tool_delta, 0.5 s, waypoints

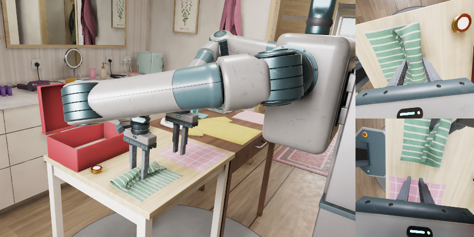R 36 462 1047, -1 100 0, -81 0 59, 25. L -114 518 943, 0 100 0, -77 0 64, 50. Base. Camera 534, 2 30 95, 100 -7 0

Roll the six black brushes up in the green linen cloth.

R504496501502500479500 L502497457500500496500 B500500500
